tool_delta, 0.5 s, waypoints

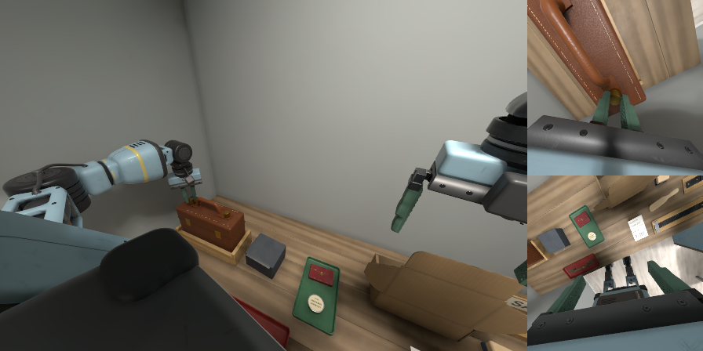R 244 190 147, 0 100 0, 78 0 -62, 110. L -297 449 567, 0 100 0, -92 0 -38, 19. Base. Camera 659, 0 51 86, 100 0 0

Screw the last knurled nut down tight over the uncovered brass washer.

R500500500500500500500 L500500499500500568481 B500500500
